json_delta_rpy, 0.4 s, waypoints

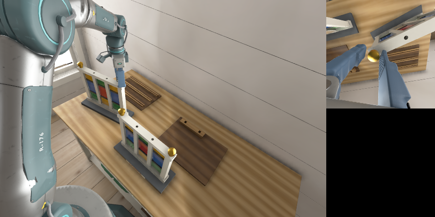R 560 275 1018, 0 0 -100, 58 81 0, 38. Base. Camera 141 -202 1500, 60 32 -73, 56 -82 11

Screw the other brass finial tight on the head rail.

{"arm": {"position": {"x": -16.2, "y": 2.3, "z": -0.4}, "rotation": {"roll": 0.0, "pitch": -0.1, "yaw": 56.6}}}
